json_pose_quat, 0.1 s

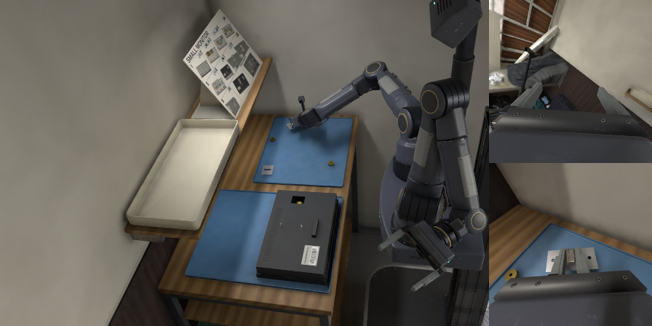R 570 -532 59, 44 -69 -58, -84 -54 0, 17. L 116 466 373, 73 68 -7, 66 -67 35, 110. Base. Camera 139 1203 1370, 30 -70 -65, -95 -25 -17
{"right": {"position": [0.570, -0.532, 0.059], "rotation": [0.221, 0.779, -0.425, 0.404], "gripper": 0.017}, "left": {"position": [0.116, 0.466, 0.373], "rotation": [0.136, -0.623, -0.386, -0.667], "gripper": 0.110}, "base": [0.000, 0.000, 0.000]}

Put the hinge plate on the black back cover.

{"right": {"position": [0.566, -0.482, 0.065], "rotation": [0.179, 0.818, -0.341, 0.428], "gripper": 0.000}, "left": {"position": [0.116, 0.467, 0.372], "rotation": [0.135, -0.623, -0.386, -0.667]}}
